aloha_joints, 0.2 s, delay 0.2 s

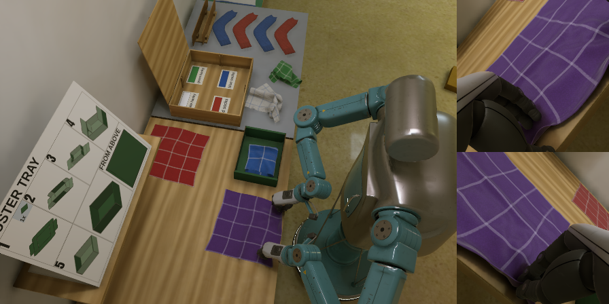R joints 70 -2 -97 106 25 -102 102, 370 89 19, -4 0 -100, 100 4 -4, 0, tips 15 40 125, 21 49 125, 6 47 126. L joints 41 78 -65 140 29 -61 64, 362 277 20, -10 1 -99, -98 15 11, 35, tips 15 -22 124, 21 -72 125, 4 -71 125. Torso joints 252. Base. Camera 437 618 1256, 13 -50 -85, -97 -25 0
[0.711, 1.367, -1.136, 2.435, 0.502, -1.060, 1.122, 0.36, 0.015, -0.022, 0.124, 0.021, -0.072, 0.125, 0.004, -0.071, 0.125, 1.220, -0.032, -1.691, 1.853, 0.444, -1.780, 1.778, 0.00, 0.015, 0.040, 0.125, 0.021, 0.049, 0.125, 0.006, 0.047, 0.126, 0.252, 0.000, 0.000, 0.000]

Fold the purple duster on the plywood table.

[0.679, 1.374, -1.140, 2.439, 0.407, -1.026, 1.178, 0.23, 0.015, -0.029, 0.124, 0.021, -0.065, 0.125, 0.004, -0.063, 0.125, 1.220, -0.032, -1.691, 1.854, 0.444, -1.780, 1.779, 0.00, 0.018, 0.072, 0.110, 0.019, 0.029, 0.115, 0.005, 0.037, 0.119, 0.252, 0.000, 0.000, 0.000]
